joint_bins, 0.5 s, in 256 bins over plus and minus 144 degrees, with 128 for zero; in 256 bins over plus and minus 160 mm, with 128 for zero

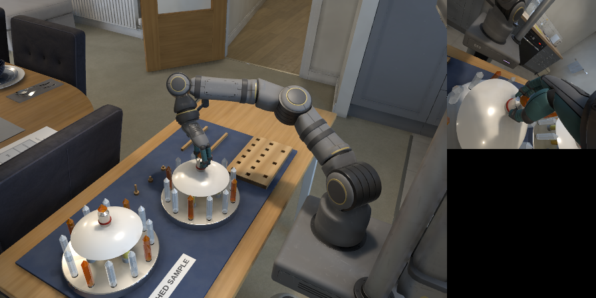R joints -145 -63 -100 65 -28 110 -112, 461 61 986, 0 0 -100, -85 53 0, 24, tips 13 21 105, 20 58 105, 6 57 105. Torso joints 508. Base. Camera 49 745 1607, 36 -72 -59, -88 -47 4

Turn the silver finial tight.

143 135 129 144 136 105 150 20 128 132 127 128 125 127 128 124 127 128 128 128 128
